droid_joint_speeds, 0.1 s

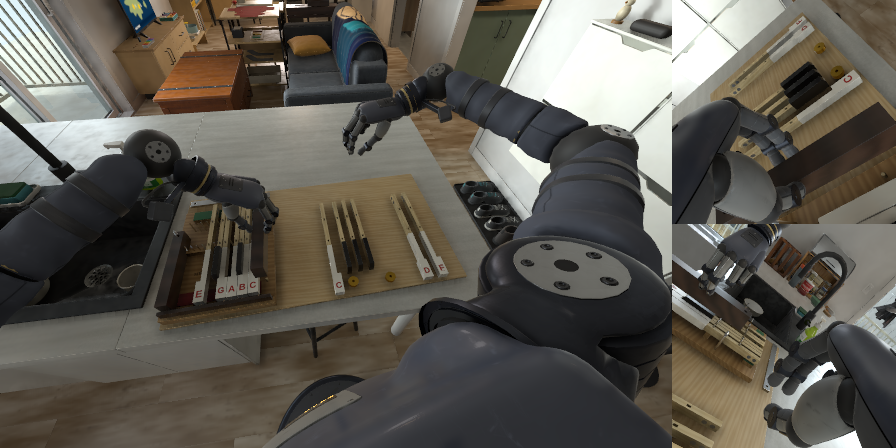R joints 64 76 -63 81 144 -69 -78, 520 -372 1130, 15 40 -90, 33 84 43, 15, tips 15 32 124, 24 61 126, 6 62 125, -10 40 66, -22 39 60. L joints 77 14 -77 81 106 -72 -52, 480 -81 1070, -1 -4 -100, 40 91 -4, 20, tips 15 -30 124, 24 -64 125, 7 -65 125, -10 -43 56, -22 -42 51. Torso joints 794. Base. Camera 113 -42 1498, 51 -34 -79, -55 -83 0

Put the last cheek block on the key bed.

[0.00, 0.00, 0.00, 0.00, 0.00, 0.00, 0.00, 0.85, 0.000, 0.000, 0.000, 0.000, 0.000, 0.000, 0.000, 0.000, 0.000, 0.000, 0.000, 0.000, 0.000, 0.000, 0.000, -0.08, 0.06, -0.02, 0.06, -0.06, 0.06, 0.00, 0.95, 0.000, 0.000, 0.000, 0.000, 0.000, 0.000, 0.000, 0.000, 0.000, 0.000, 0.000, 0.000, 0.000, 0.000, 0.000, 0.000, 0.000, 0.000, 0.00]
